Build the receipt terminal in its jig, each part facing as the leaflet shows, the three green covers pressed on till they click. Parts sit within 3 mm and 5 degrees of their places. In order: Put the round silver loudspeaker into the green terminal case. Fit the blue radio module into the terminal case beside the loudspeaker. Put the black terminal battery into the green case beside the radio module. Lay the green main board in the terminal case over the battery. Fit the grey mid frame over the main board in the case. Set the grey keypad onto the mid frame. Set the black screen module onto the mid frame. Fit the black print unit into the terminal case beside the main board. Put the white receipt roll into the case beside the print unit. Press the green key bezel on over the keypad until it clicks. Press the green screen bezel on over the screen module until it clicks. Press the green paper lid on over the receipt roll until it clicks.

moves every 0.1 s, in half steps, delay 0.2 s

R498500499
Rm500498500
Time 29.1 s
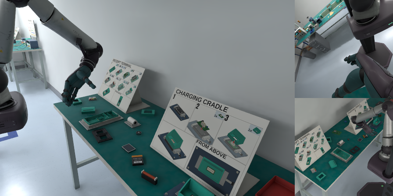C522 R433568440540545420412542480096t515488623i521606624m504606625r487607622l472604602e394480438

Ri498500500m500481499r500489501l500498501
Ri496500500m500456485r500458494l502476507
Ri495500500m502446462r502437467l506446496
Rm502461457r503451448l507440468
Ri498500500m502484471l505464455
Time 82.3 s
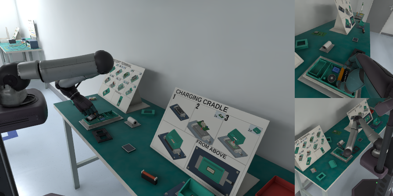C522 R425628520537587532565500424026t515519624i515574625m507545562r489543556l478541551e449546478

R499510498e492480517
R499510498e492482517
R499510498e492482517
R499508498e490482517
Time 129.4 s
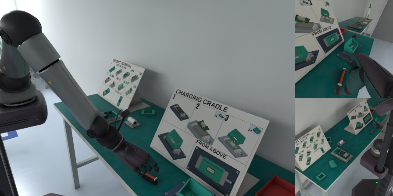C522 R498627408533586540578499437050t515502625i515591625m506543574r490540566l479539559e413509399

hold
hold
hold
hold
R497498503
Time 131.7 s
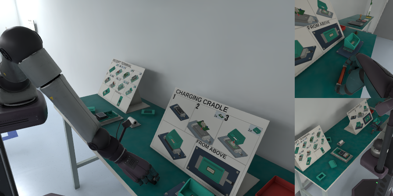C522 R500634407533585541578500437041t515507625i515584625m506544572r490540564l479539558e415517394

R483410538484506494500m500500497l500500498
R468406566475510490500m500500497r500500497l500500498
R457422594465514486500
R447444605462516483500m500500497r500501497l500501498
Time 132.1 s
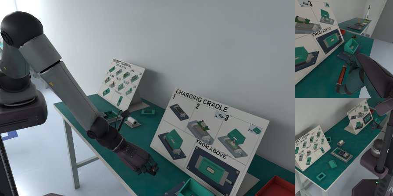C522 R498624411536586536577495436041t515508625i515584625m506544568r490540560l479540554e414508401

R443468612460518482500e549470644
R437482614461518479500
R435492621468516482500t500515499m500501498r499501499l500501499
R430498626477514483500
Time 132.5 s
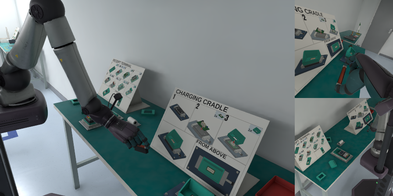C522 R490614428547587514569473433041t515508625i515584625m506544564r490541557l479540552e421494428

R430500633491510490500
R428502635505506495500r500501499
R429500637516504500500e513512565
R428502639523502502500e509510556
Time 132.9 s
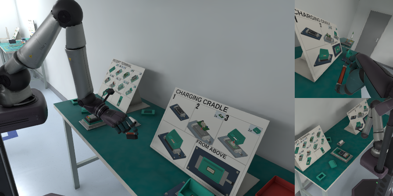C522 R479613450555583500561460431041t515508625i515584625m506545563r490542557l478541551e429497447

R429500639526500505500e504506553
R429500639529500507500e502504553
R431498636530498511500e496500549
R433500636531498515500e495500543
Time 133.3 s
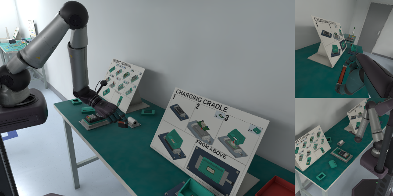C522 R467614474554583510560470426041t515508625i515584625m506545563r490542556l478541551e431499458

R433500636531496516500e496502540
R433500636527498518500e498508546
R433504636521498515500e504520561
R433508636514500513500e506534577
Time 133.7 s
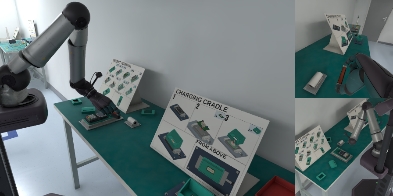C522 R455614499547584526562489423041t515508624i515584625m506545563r490542556l478541551e431499466

R438518624508502508500
R446528608
R460540577501502502500
R474546548500502500500
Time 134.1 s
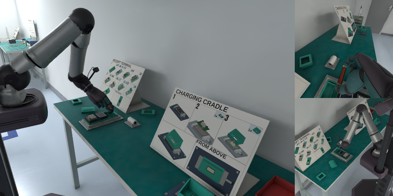C522 R445615520542585532562499422041t515508624i515584625m506545563r490542556l478541551e432504479

R487534520
R495516505
hold
hold
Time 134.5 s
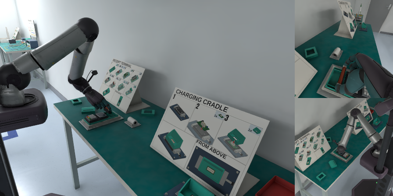C522 R439623531542585532561499421041t515508624i515584625m506545563r490542556l478541551e433513491

hold
hold
hold
R501498496
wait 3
R499500496
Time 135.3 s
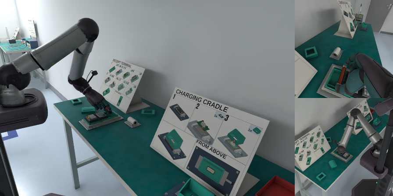C522 R439623531542585532561500421041t515508624i515584625m506545563r490542556l478541551e433514491

R501502496
R500506494
R500510494
R499512496
R499512498
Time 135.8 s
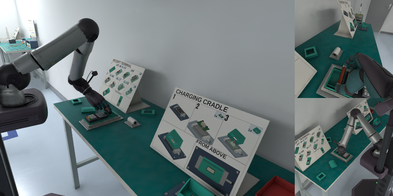C522 R439624530542585532561500421041t515508624i515584625m506545563r490542556l478541551e433514491

R499510498
R499510498
R499510498
R499512498
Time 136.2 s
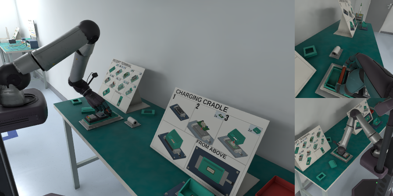C522 R439626530542585532561499421041t515508624i515584625m506545563r490542556l478541551e433516492

R499512498
R499512496500502500500
R499510496
R499510496
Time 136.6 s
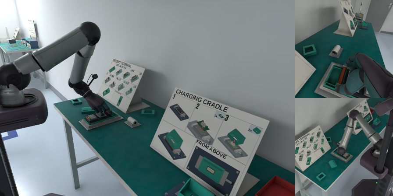C522 R439628530542585532561500421041t515508624i515583625m506545563r490542556l478541551e434517493

R499510498
R499512498
R499510498
R499508498
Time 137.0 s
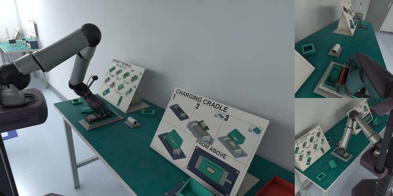C522 R439630530542585532561499421041t515508624i515583625m506545563r490542556l478541551e434519494

hold
hold
hold
R499498496t500507500i501493500
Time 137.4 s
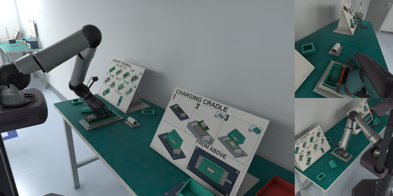C522 R439632530542585532561499421041t515508624i515583625m506545563r490542556l478541551e434521495

Rt501500500i500499500
Rt500498500i500502500
R499498498t500496500i500504500
Rt500496500i500505500
hold
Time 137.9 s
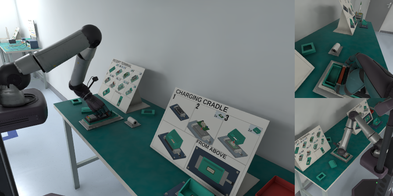C522 R439632530542585532561500421043t516506624i515584625m506545563r490542556l478541551e434520495

Rt499500500i500503500m500499505r500500503l500499502
R501492498t500501500m500498507r500499504l501498505
R507470496m500499507r500498507l500499504
R518446489502500499500t500504500i500497500m500500507r500499507l501499506e497456457
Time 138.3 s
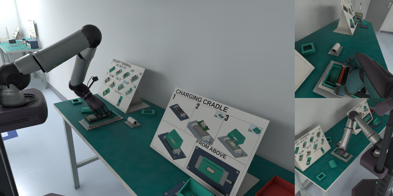C522 R439631530542585532561499421050t515502624i515589625m506545563r490542556l478541551e434520495

R553442475504500499500t500504500i500496500m500501504e502446431
R592456459503500497500i500497500m500501503e509452417
R623476449501500496500t500505500i500495500m500500501e513466418
R630490445497502497500t500501500i499500500e516482427
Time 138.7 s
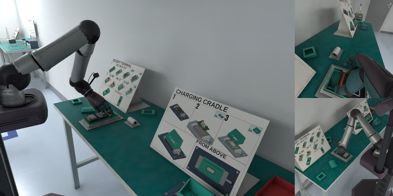C522 R443625529542585532561500421045t515506624i515588625m506543573r490540565l479539559e434514489

R622502447496502499500i500501500
R607512453497502503500t500498500
R579524464499500504500
R553532475
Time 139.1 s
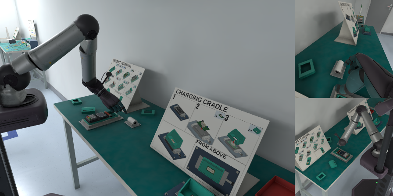C522 R462622521544584532560499420041t515508624i515585626m506543574r490541566l479539559e437510476

R527526486501500502500
R511514493
hold
hold
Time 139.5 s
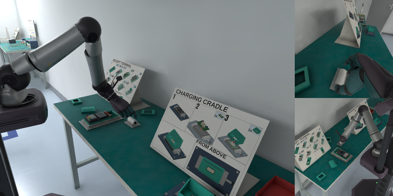C522 R476627516542585531560499420043t515507624i515587625m506543574r490541566l479539559e439512471

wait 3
R498498501
hold
hold
R498500499
hold
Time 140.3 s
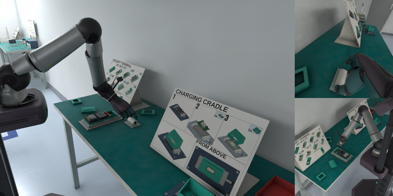C522 R476627516542585531560499420043t515507624i515587625m506543574r490541566l479539559e440513471

hold
R499510498
R501520498
R501526498501500502500
R499524498t500505500i500495500
R498516499
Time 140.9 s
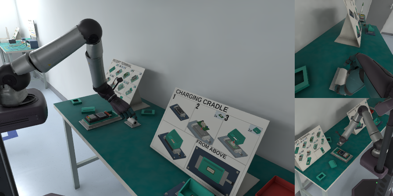C522 R476629515542585531560499420043t515507624i515587625m506543574r490541566l479539559e440514472

R499508498i500495500
R499502498t500504500i500495500
Ri500495500
Rt500501500i500498500
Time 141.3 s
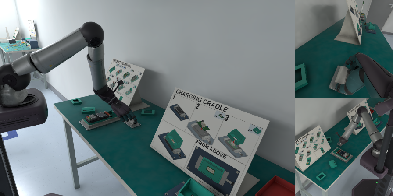C522 R476633515541586531560500420037t515511624i515582626m506543574r490541566l479539559e442517472

Rt500506500i500494500m500500498r500500498l500500499
Rt500511499i501490499m500500497r500500497l500500497
R498494501i501489499m500500497
R496468501499500498500t500513499i501487499m500500497r500500497l501501497
R489438507499500496500m500500497r500500497
R461418523498500494500t501512499m500500497l501501498e468446502
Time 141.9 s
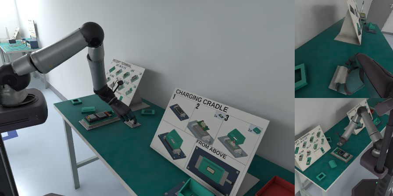C522 R476633515541586531560500420034t515512624i515580626m506543572r490541564l479539557e442517472

R426418542500500494500i501488498m500500497r500500497l500500498
R399442562503498497500
R384468570504496501500m500500497r500501497l500500498
R386494570501496504500
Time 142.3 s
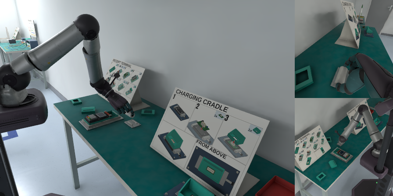C522 R471621519543585530560498420034t515512625i515579626m506543568r490541560l479540554e437509473

R399510562497498505500
R424526547m500501498r500501498l500501499
R448536530e505544550
R473528514
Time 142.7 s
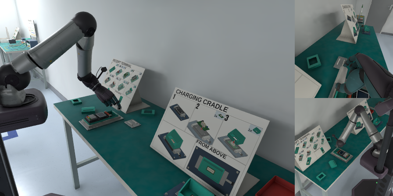C522 R451618531542585532561499421034t515512625i515579625m506543565r490541557l479540552e432508484

R488516503
hold
hold
hold
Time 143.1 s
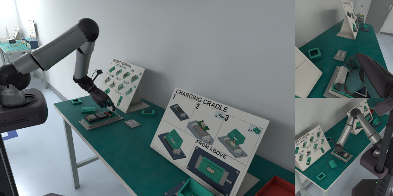C522 R445623535541586531561499421035t515512625i515579625m506544563r490542556l478541551e433514491

hold
hold
R501498498
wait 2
R501500496
R500504494501500502500
R500508494503500503500
R499510496
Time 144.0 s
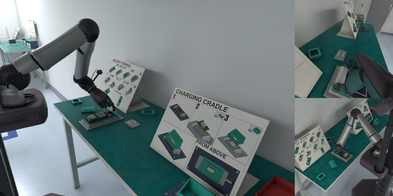C522 R445623535541586531561499421035t515512625i515579625m506544563r490542556l478541551e433514491

R499512496
R499514498
R499514498
R498512499
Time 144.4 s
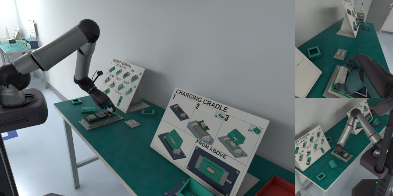C522 R445625535540586532561501421035t515512625i515579625m506544563r490542556l478541551e434515490

R498512499
R499512498
R499512498
R499512498
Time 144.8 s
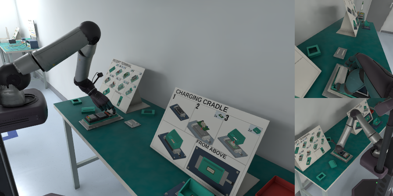C522 R445627535540586532561501421035t515512625i515579625m506544563r490542556l478541551e434517492

R499512498
R499512498
R499510498
hold
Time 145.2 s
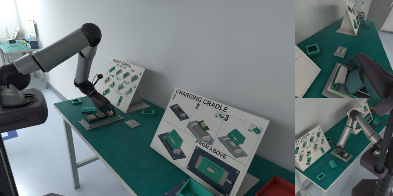C522 R445630535540586532561501421035t515512625i515579625m506544563r490542556l478541551e435519493

hold
hold
Rt501509499i501491499r500501500
R499498498t500503500i500497500
Rt500499500i500501500r500499500
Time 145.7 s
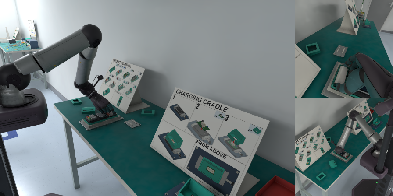C522 R445631535540586532561501421036t515511625i515580625m506544563r490543556l478541551e435520493

Rt500497500i500503500r500499500
Rt500496500i500504500
hold
Rt500499500i500503500m500499504r500499502l500499502
R501492498m500499507r500499506l500499503
R503464497498494499500m500499507
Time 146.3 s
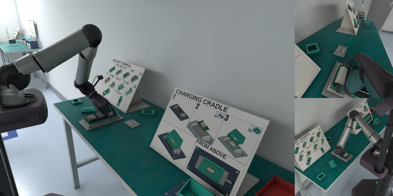C522 R445631535540586532561501421041t515508625i515584625m506544563r490542556l478541551e435520493

R515432500497484497500t500494500i500506500m500500506l501499505
R548416508493464488500t500487500i500514500m500500504r500500502
R585422515486446477500i500512500r500500502l500499504
R613444521476434465500l500500502e489462468
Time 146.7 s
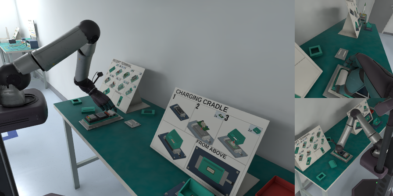C522 R446624535539586533566499425047t515505625i515589626m506543572r491541562l479539557e434515491

R625466525468430457500m500500501r499500502e500488484
R634486528465430455500
R641500531467432463500r500500502
R640516529483446490500
